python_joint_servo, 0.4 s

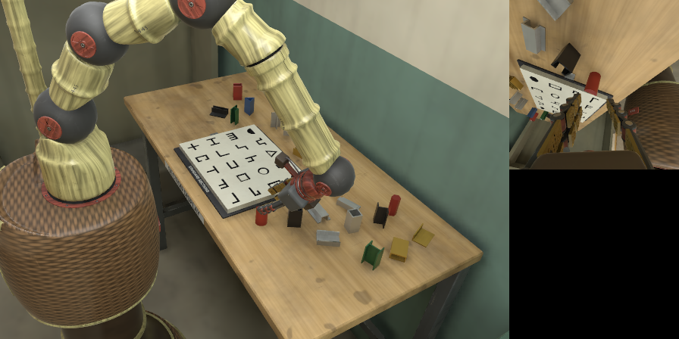R joints 37 30 24 92 27 71 2, 462 -170 115, -15 65 -74, -85 -47 -23, 48. Torso joints 270. Base. Camera 70 -939 876, 32 72 -61, 93 -37 4
arm.servo_j([0.638, 0.523, 0.423, 1.597, 0.475, 1.235, 0.035])
arm.gripper.move(0.048)
torso.move(0.270)
base.move(0.000, 0.000, 0.000)

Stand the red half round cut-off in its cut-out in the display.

arm.servo_j([0.450, 0.269, 0.477, 1.781, 0.245, 0.867, -0.130])
arm.gripper.move(0.033)
